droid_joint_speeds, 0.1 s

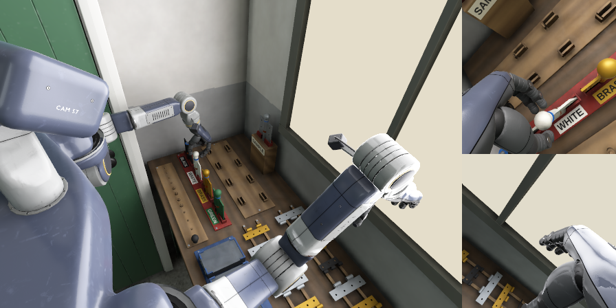R joints -10 68 15 87 -15 -115 -11, 582 -198 1259, 0 0 -100, 100 0 0, 96, tips 15 -12 123, 21 106 124, 4 106 125, -13 107 122, -28 104 102. L joints 71 71 -84 68 74 -76 -18, 473 466 990, -40 10 -91, -88 22 41, 31, tips 15 -24 124, 24 -70 125, 7 -70 125, -10 -41 64, -22 -40 58. Torso joints 709. Base. Camera 111 -338 1749, 42 63 -66, 83 -55 0

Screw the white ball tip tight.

[0.00, 0.01, 0.00, -0.01, 0.00, 0.00, 0.00, 0.00, 0.000, 0.000, 0.000, 0.000, 0.000, 0.000, 0.000, 0.000, 0.000, 0.000, 0.000, 0.000, 0.000, 0.000, 0.000, 0.07, -0.10, 0.07, 0.19, -0.61, -0.17, 2.29, 0.67, 0.000, 0.000, 0.000, 0.000, 0.000, 0.000, 0.000, 0.000, 0.000, 0.000, 0.000, 0.000, 0.010, 0.002, 0.011, -0.002, 0.000, 0.000, 0.00]
